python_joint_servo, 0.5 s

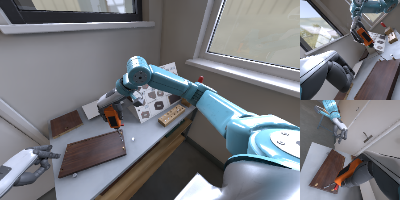R joints 78 39 -53 119 74 -78 12, 473 -80 990, 5 4 -100, 51 86 6, 37, tips 12 18 128, 21 69 129, 3 70 131. L joints 75 72 -84 136 13 -22 62, 465 132 938, 40 -40 -82, -58 58 -57, 0, tips 21 -44 80, 17 -48 125, 6 -43 74. Torso joints 236. Base. Head -35 39. Camera 167 -49 1301, 63 -45 -63, -58 -82 0
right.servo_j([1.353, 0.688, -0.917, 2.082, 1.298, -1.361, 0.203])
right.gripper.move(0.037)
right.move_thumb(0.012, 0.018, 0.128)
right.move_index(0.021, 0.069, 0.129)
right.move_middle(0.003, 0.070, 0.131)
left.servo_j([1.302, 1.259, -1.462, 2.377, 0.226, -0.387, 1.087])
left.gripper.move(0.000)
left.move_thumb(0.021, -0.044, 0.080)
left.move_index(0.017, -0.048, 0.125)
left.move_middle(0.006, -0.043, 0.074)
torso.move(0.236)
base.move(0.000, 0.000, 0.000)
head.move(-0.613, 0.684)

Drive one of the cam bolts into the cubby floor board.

right.servo_j([1.345, 0.688, -0.926, 2.076, 1.298, -1.365, 0.199])
right.gripper.move(0.022)
right.move_thumb(0.013, 0.036, 0.126)
right.move_index(0.021, 0.059, 0.127)
right.move_middle(0.004, 0.057, 0.127)
left.servo_j([1.305, 1.257, -1.463, 2.375, 0.230, -0.387, 1.085])
left.move_thumb(0.022, -0.044, 0.081)
left.move_middle(0.006, -0.043, 0.075)
